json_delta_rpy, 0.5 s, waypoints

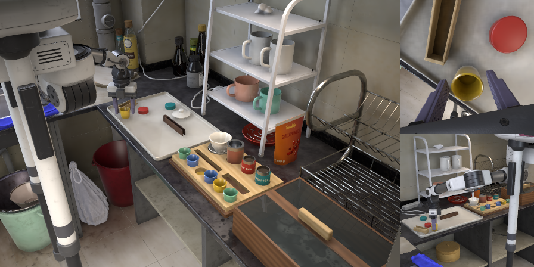R 531 406 35, -1 0 -100, 81 -58 -1, 57. Base. Camera 14 -985 784, 46 72 -51, 84 -54 -1

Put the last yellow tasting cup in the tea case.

{"arm": {"position": {"x": 0.0, "y": -0.1, "z": 0.1}, "rotation": {"roll": 0.0, "pitch": -0.6, "yaw": -0.1}, "grip": 0.29}, "base": {"forward": -1.0, "left": -0.6, "turn_left": 0.0}}
